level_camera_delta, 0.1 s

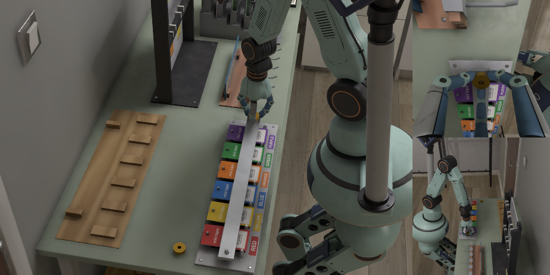R 141 1264 1445, 0 100 0, 76 0 -65, 27, tips 0 -21 146, 19 10 146, -18 11 146. Base. Camera 2121, 0 68 73, 100 0 0

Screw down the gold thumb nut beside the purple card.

R500500500500498500485t500503499i497498498m502498499 B500500500
